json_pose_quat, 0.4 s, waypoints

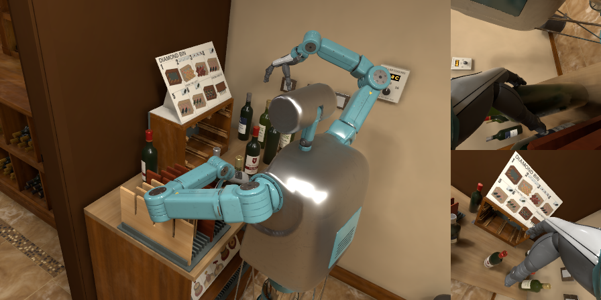R 382 -322 552, 0 0 -100, 100 0 0, 96, tips 15 -12 123, 21 106 124, 4 106 125. L 346 -77 165, 46 -38 -80, 64 77 0, 96, tips 15 9 124, 21 -103 125, 4 -103 125. Base. Camera -341 880 1053, 53 -67 -52, -74 -67 10
{"right": {"position": [0.382, -0.322, 0.552], "rotation": [0.001, -0.707, -0.707, 0.001], "gripper": 0.096, "thumb": [0.015, -0.012, 0.123], "index": [0.021, 0.106, 0.124], "middle": [0.004, 0.106, 0.125]}, "left": {"position": [0.346, -0.077, 0.165], "rotation": [0.298, 0.324, 0.891, -0.107], "gripper": 0.096, "thumb": [0.015, 0.009, 0.124], "index": [0.021, -0.103, 0.125], "middle": [0.004, -0.103, 0.125]}, "base": [0.000, 0.000, 0.000]}

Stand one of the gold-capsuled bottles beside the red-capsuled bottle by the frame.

{"left": {"position": [0.348, -0.078, 0.162], "rotation": [0.299, 0.324, 0.891, -0.107], "gripper": 0.090, "thumb": [0.015, 0.005, 0.124], "index": [0.021, -0.098, 0.125], "middle": [0.004, -0.098, 0.125]}}
